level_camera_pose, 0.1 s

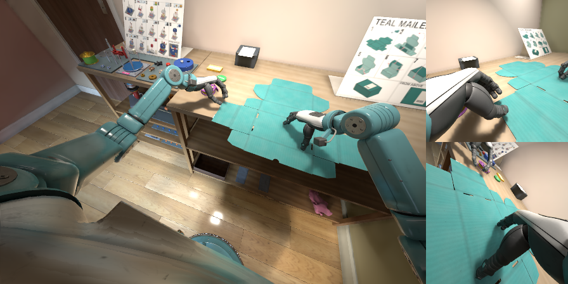R 304 413 333, 2 100 9, -25 -8 97, 96, tips 15 -13 123, 21 106 124, 4 106 125. L 39 389 510, 62 75 -22, -53 20 -82, 28, tips 15 -25 124, 21 -68 125, 4 -68 125. Base. Camera 1230, 0 81 58, 100 0 0
R576603333502600509475492597096t500500500i500500500m500500500 L510597378562575478447520418028t500500500i500500500m500500500 B500500500

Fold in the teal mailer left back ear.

R576603332508597523475479595096t500500501 L520598384565571472447516417028
